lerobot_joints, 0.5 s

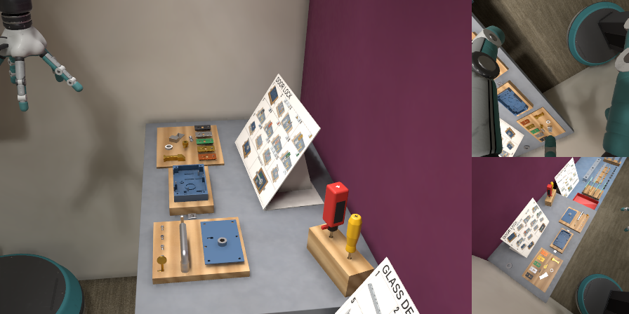R joints 47 12 118 0 50 -137, 364 -331 1247, 0 0 -100, 0 100 0, 158, tips 0 -90 147, 112 -37 130, 53 73 147, -53 73 147, -112 -37 130. Torso joints 926. Base. Camera 653 -1472 1713, 15 85 -51, 99 -16 2
{"j1.pos": 47.5, "j2.pos": 12.5, "j3.pos": 117.6, "j4.pos": 0.0, "j5.pos": 49.9, "j6.pos": -137.4, "grip.pos": 100, "thumb_x.pos": 0.0, "thumb_y.pos": -90.1, "thumb_z.pos": 146.5, "index_x.pos": 112.2, "index_y.pos": -36.6, "index_z.pos": 129.7, "middle_x.pos": 52.8, "middle_y.pos": 72.7, "middle_z.pos": 146.7, "ring_x.pos": -52.8, "ring_y.pos": 72.7, "ring_z.pos": 146.7, "little_x.pos": -112.2, "little_y.pos": -36.6, "little_z.pos": 129.7, "t1.pos": 926.3, "forward.pos": 0.0, "left.pos": 0.0, "turn_left.pos": 0.0}

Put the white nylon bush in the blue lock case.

{"j1.pos": 47.5, "j2.pos": 12.2, "j3.pos": 117.6, "j4.pos": 0.0, "j5.pos": 50.2, "j6.pos": -137.4, "grip.pos": 100, "thumb_x.pos": 0.0, "thumb_y.pos": -89.8, "thumb_z.pos": 146.7, "index_x.pos": 113.1, "index_y.pos": -37.0, "index_z.pos": 129.2, "middle_x.pos": 52.8, "middle_y.pos": 72.7, "middle_z.pos": 146.7, "ring_x.pos": -52.8, "ring_y.pos": 72.7, "ring_z.pos": 146.7, "little_x.pos": -113.1, "little_y.pos": -37.0, "little_z.pos": 129.2, "t1.pos": 900.9, "forward.pos": 0.0, "left.pos": 0.0, "turn_left.pos": 0.0}
